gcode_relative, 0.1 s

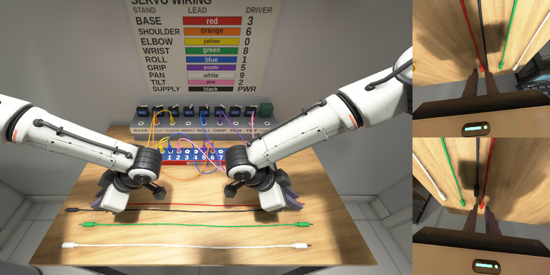R 365 -254 825, -1 -71 -70, 100 -1 0, 21. L 368 311 823, 2 71 -70, -100 2 0, 19. Base. Head 0 46. Camera 151 0 1306, 70 0 -72, 0 -100 0

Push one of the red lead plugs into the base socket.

T1 G91 G1 X-0.1 Y0.2 Z-0.6
T2 G91 G1 X1.7 Y-0.2 Z-1.5
